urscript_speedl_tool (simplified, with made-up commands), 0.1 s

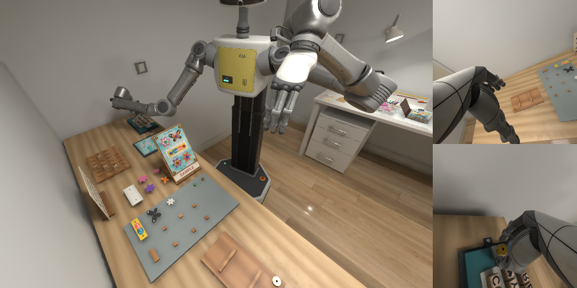R -644 659 1221, 1 100 -1, 2 1 100, 31, tips 15 27 134, 26 74 135, 7 75 135, -11 44 67. L 148 238 407, 0 100 0, 52 0 85, 104, tips 9 10 133, 25 -112 135, 7 -113 135, -11 -113 131. Base. Camera 712, -3 63 78, 100 4 0

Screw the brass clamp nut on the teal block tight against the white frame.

right: speedl(in_tool([0.000, 0.000, 0.000, 0.01, 0.00, -2.10]), a=5)
right: rq_move(177)
right: set_thumb([0.000, 0.000, 0.000])
right: set_index([0.000, 0.000, 0.000])
right: set_middle([0.000, 0.000, 0.000])
right: set_ring([0.000, 0.000, 0.000])
left: speedl(in_tool([0.000, 0.000, 0.000, 0.00, 0.00, 0.00]), a=5)
left: rq_move(0)
left: set_thumb([0.000, 0.000, 0.000])
left: set_index([0.000, 0.000, 0.000])
left: set_middle([0.000, 0.000, 0.000])
left: set_ring([0.000, 0.000, 0.000])
set_base([0.000, 0.000, 0.00])
